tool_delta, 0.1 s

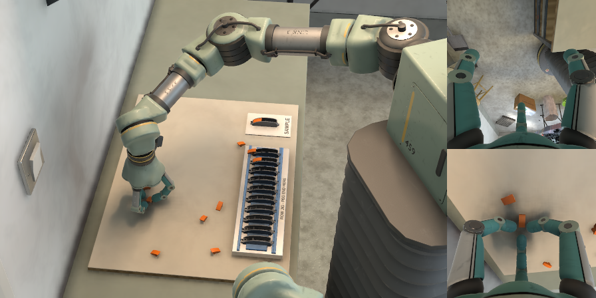R -186 1270 1085, 0 100 0, 67 0 -74, 19, tips 0 -18 133, 15 9 133, -15 9 132. L 49 1007 497, 0 100 0, -31 0 95, 142, tips 0 82 147, 71 -41 147, -71 -41 147. Base. Camera 2113, -1 71 70, 100 1 0

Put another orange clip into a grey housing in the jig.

R499500504500500500500t500500500i500500500m500500500 L500500500 B500500500
